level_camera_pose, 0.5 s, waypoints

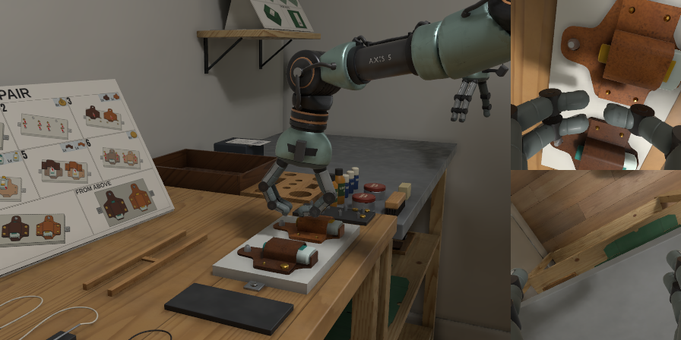R 585 173 1429, 0 100 0, -78 0 -63, 126, tips 0 -75 146, 12 74 147, -12 74 147. L 63 269 846, -13 99 4, 95 14 -27, 12, tips 0 15 130, 12 -14 131, -12 -13 131. Base. Camera 326, 0 22 97, 100 0 0
R646543607500600500422500437126t500500500i500500500m500500500 L516567462487599504595514473012t500500500i500500500m500500500 B500500500

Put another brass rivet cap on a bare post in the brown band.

L532570500500600500590500457012t500500501
